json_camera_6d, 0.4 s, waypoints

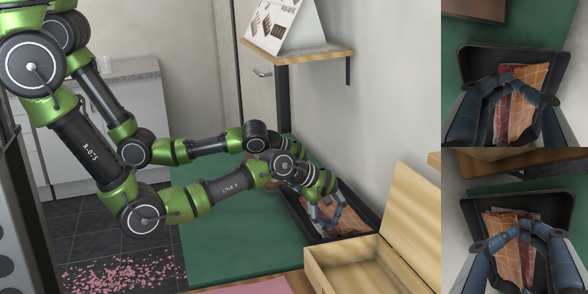R 295 191 1184, 43 82 38, -89 46 1, 0, tips 0 -1 142, 12 15 145, -12 14 145. L 256 120 1374, 43 82 38, 88 -47 0, 0, tips 0 3 144, 12 -11 143, -12 -7 147. Base. Camera 695, -10 -92 -37
{"right": {"position": [0.295, 0.191, 1.184], "rotation": [0.166, 0.344, -0.924, -0.888, 0.461, 0.012], "gripper": 0.000, "thumb": [0.000, -0.001, 0.142], "index": [0.012, 0.015, 0.145], "middle": [-0.012, 0.014, 0.145]}, "left": {"position": [0.256, 0.120, 1.374], "rotation": [-0.177, -0.341, 0.923, 0.885, -0.466, -0.002], "gripper": 0.000, "thumb": [0.000, 0.003, 0.144], "index": [0.012, -0.011, 0.143], "middle": [-0.012, -0.007, 0.147]}, "base": [0.000, 0.000, 0.000]}

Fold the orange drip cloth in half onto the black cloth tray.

{"right": {"position": [0.291, 0.192, 1.183], "rotation": [0.166, 0.344, -0.924, -0.887, 0.461, 0.012], "gripper": 0.000, "thumb": [0.000, 0.006, 0.138], "index": [0.012, 0.009, 0.143], "middle": [-0.012, 0.006, 0.142]}, "left": {"position": [0.253, 0.121, 1.374], "rotation": [-0.177, -0.341, 0.923, 0.884, -0.467, -0.003], "gripper": 0.000, "thumb": [0.000, -0.008, 0.138], "index": [0.012, -0.010, 0.143], "middle": [-0.012, 0.007, 0.141]}, "base": [0.000, 0.000, 0.000]}
